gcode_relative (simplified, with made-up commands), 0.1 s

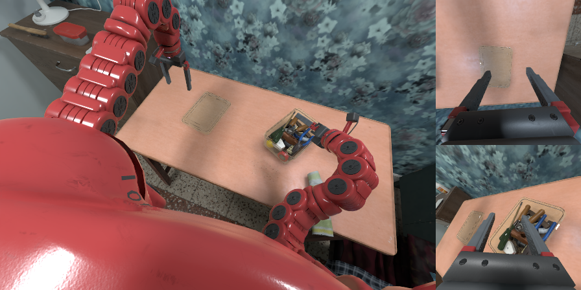R 654 -116 177, 73 48 -49, 19 -82 -54, 60. L 603 382 223, 0 0 -100, 0 100 0, 80. Camera 145 26 732, 45 19 -87, 38 -92 0

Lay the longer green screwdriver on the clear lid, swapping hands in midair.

T1 G91 G1 X-8.2 Y8.1 Z-8.2 A-0.8 B1.9 C-3.1 S60.0
